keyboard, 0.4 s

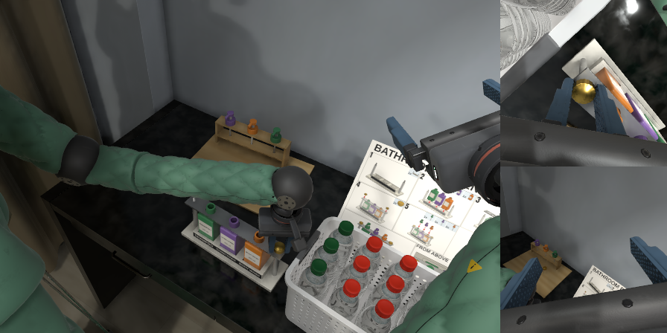R 253 267 380, -3 21 98, 89 -43 12, 110. L 107 758 493, 0 100 -1, -100 0 -2, 27. Base. Camera 896, 3 71 71, 100 -5 0

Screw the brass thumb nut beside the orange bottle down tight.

R> w1 L> w1 e36 x27
